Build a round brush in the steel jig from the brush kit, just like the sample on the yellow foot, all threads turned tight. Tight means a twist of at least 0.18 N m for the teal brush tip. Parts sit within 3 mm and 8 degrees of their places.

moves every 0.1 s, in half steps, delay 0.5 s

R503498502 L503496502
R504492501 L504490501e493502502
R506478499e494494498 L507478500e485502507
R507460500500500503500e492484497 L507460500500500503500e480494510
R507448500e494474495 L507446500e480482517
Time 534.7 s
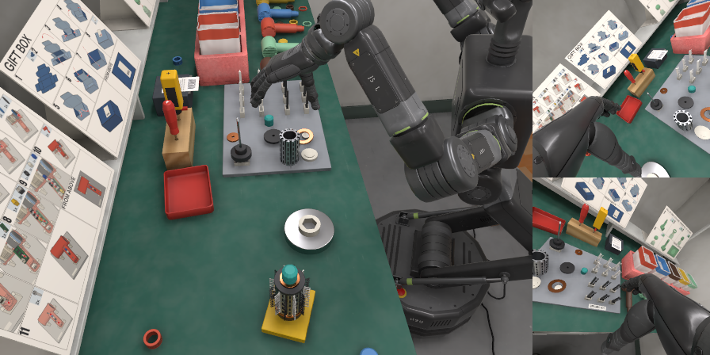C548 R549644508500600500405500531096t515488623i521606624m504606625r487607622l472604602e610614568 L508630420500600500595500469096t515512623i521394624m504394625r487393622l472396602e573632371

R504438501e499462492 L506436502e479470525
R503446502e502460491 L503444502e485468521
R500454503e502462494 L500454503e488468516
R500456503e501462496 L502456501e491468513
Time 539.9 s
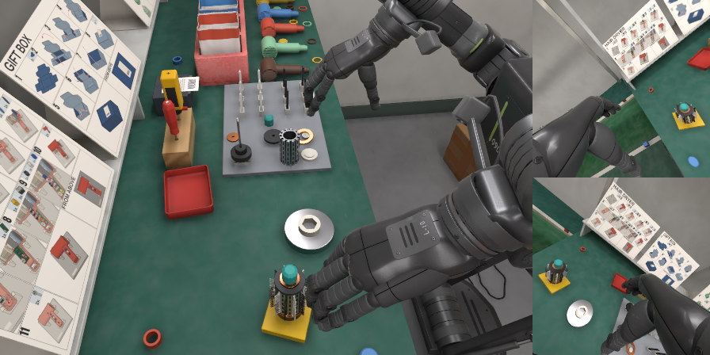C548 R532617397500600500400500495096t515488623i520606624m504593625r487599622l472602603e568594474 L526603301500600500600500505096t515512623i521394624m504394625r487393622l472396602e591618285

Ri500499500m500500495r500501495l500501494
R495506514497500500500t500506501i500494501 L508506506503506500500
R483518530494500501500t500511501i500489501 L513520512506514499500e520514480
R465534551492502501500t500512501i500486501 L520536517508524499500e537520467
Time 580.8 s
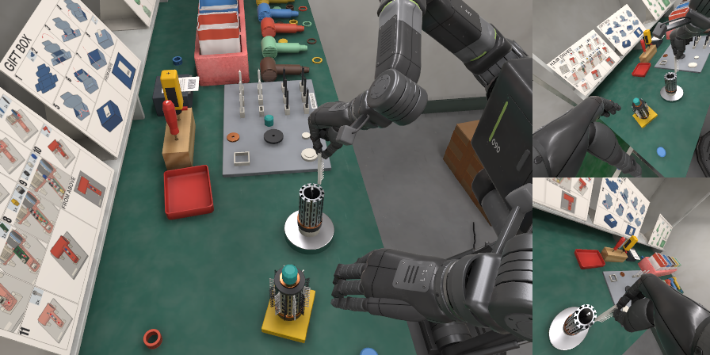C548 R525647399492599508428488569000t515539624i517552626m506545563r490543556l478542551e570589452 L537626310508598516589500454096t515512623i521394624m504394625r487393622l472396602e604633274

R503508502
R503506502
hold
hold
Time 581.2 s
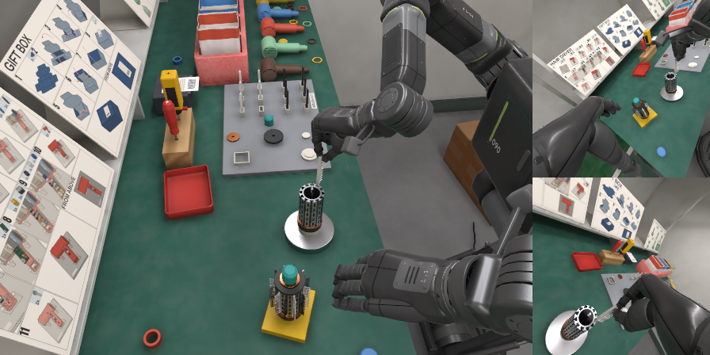C548 R526649399489599511429484569000t515539624i517552626m506545563r490543556l478542551e570589451 L537626310508598516589500454096t515512623i521394624m504394625r487393622l472396602e604633274

hold
R500522503500484500500
R500546503500468500500
R499562504500460500500
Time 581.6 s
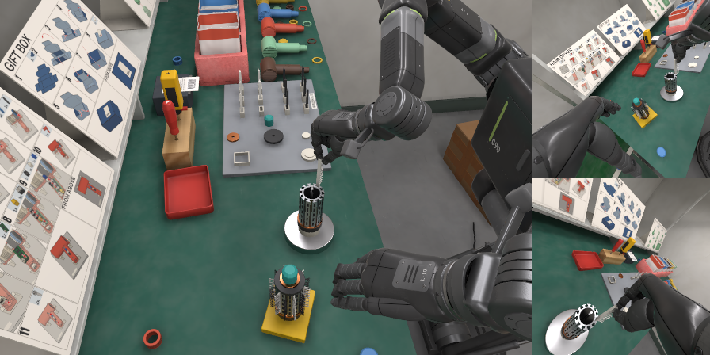C548 R526651399489599511429484569000t515539624i517552626m506545563r490543556l478542551e569590451 L537626310508598516589500454096t515512623i521394624m504394625r487393622l472396602e604633274

R501560506500460500500
R501552506500460500500
R502540504500458500500
R499522504499458502500
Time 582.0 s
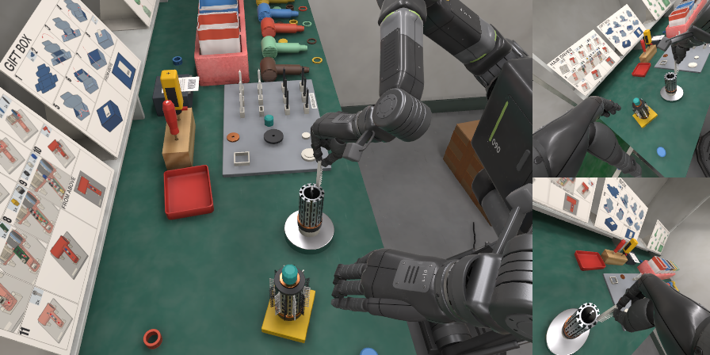C548 R525654399488599511425484564000t515539624i517552626m506545563r490543556l478542551e569590452 L537626310508598516589500454096t515512623i521394624m504394625r487393622l472396602e604633274

R495510506499460502500
R493502510500460500500
R491502508500460500500t501512496
R490500507500460500500
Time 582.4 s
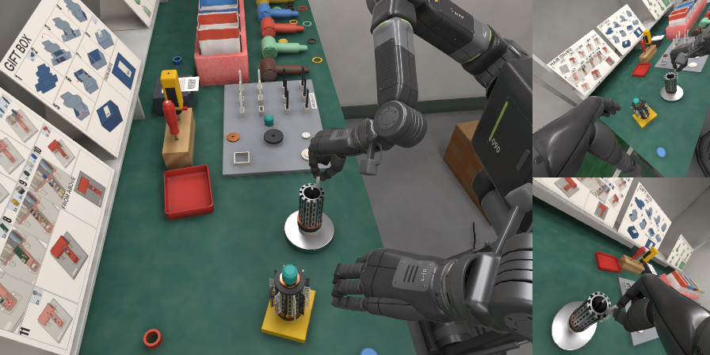C548 R525665400486599507410484541000t515539624i517552626m506545563r490543556l478542551e566594459 L537626310508598516589500454096t515512623i521394624m504394625r487393622l472396602e604633274

R489500504500458500500
R489500504500458500500e506510549
R491498506497462500500t500509497i502490496e508510546
R494494505497476500500t500503499i501497499
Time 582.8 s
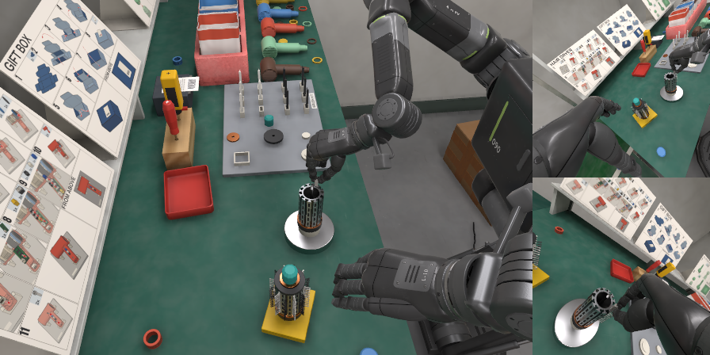C548 R524667400484599503402484515000t516539624i516552626m506545563r490543556l478542551e566596468 L537626310508598516589500454096t515512623i521394624m504394625r487393622l472396602e604633274

R498492503t500499500i500501500
R502492501500498500500t500499500
Rt500498500i499501500
Rt500498500i499502500
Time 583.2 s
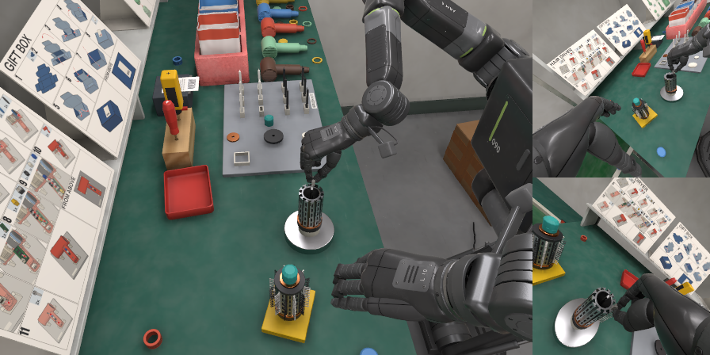C548 R521668401484599499402484487000t516539624i517552626m506545563r490543556l478542551e566598478 L537626310508598516589500454096t515512623i521394624m504394625r487393622l472396602e604634274

Rt500494500i499507500m500500502r500499501l500499501
Rt500494500i499508499m500499505r500500503
Rt499496500m500499504r500499504l501498505
Rt499499500m500498505r500497504l501499503
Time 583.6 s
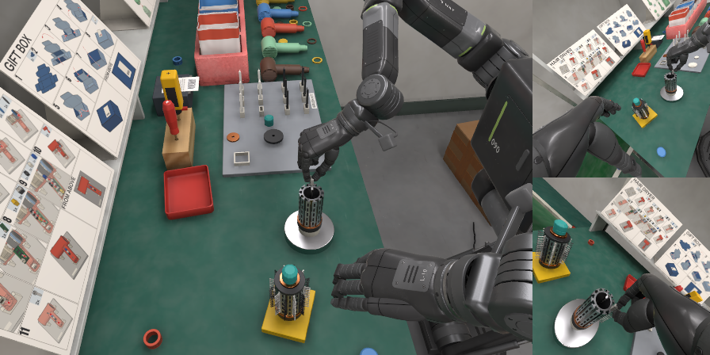C548 R521667401484599497403484480000t516537624i516554626m506545563r490543556l478542551e567599482 L537626310508598516589500454096t515512623i521394624m504394625r487393622l472396602e604634274

R502490501m500498504r500497504l501499506
R502474501m500499504r500498504
R500466517r500500502l500499504
R500470544500504500500m500501502r500500502l500500502
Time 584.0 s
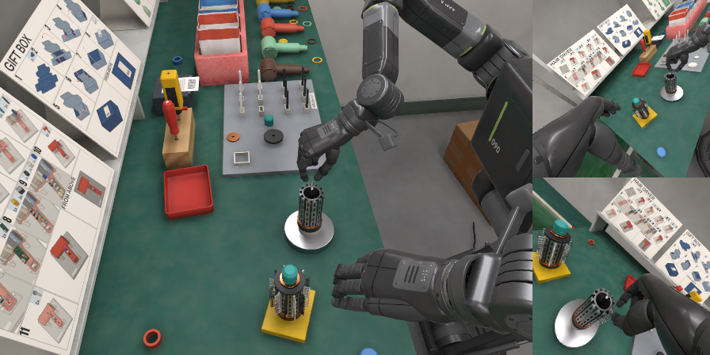C548 R521667401484599497403484480006t516531624i516560625m506544567r490542558l478541552e567599482 L537626310508598516589500454096t515512623i521394624m504394625r487393622l472396602e604634274

R497484575498506499500
R495498601500508497500r500501502
R493508614500508497500m500501502e539516586
R493512617501508498500
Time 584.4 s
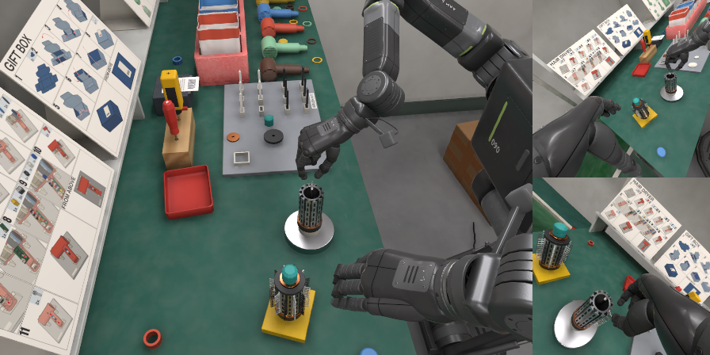C548 R521664401484599497403484480006t515531624i515562625m507542572r490539564l479539558e568598482 L537626310508598516589500454096t515512623i521394624m504394625r487393622l472396602e604634274

R493512614501510498500
R495512615500510497500
R492510616500510497500
R492512618501510498500e559532571
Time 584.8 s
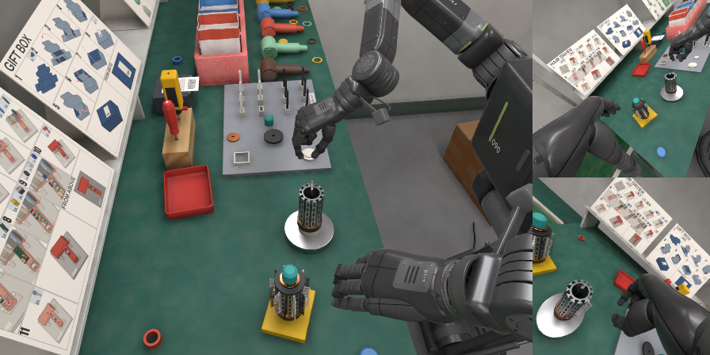C548 R519662419485599497402485485007t515531624i515562625m507543573r490540566l478539560e575599498 L537626310508598516589500454096t515512623i521394624m504394625r487393622l472396602e604634274

R493510617501510498500
R495510615501508498500e560550564
R492510616500508497500e556560559
R492512616500510497500
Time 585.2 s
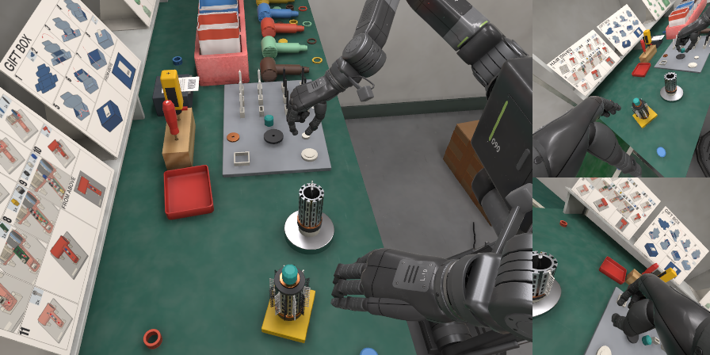C548 R518665438486599498401486490007t515531624i515562625m507544575r490540566l478539560e582603510 L537626310508598516589500454096t515512623i521394624m504394625r487393622l472396602e605634274

R493512617500510497500
R495512615501510498500
R493512614501510498500
R491512613501510498500
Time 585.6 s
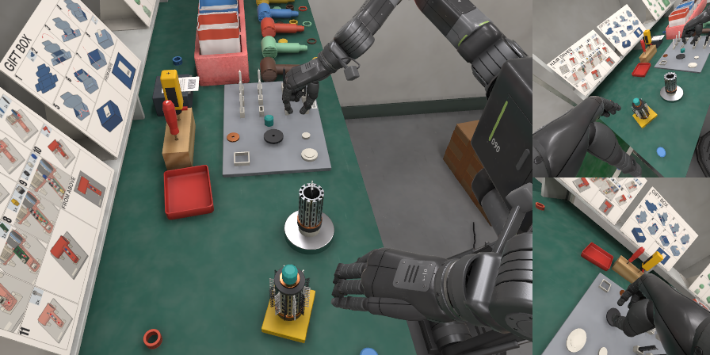C548 R516667461488599499401487496007t515531624i515562625m507544575r490540566l478539560e594612524 L537626310508598516589500454096t515512623i521394624m504394625r487393622l472396602e604634274

R493516604500510497500
R494522585501508498500
R497530558501506498500
R498532526
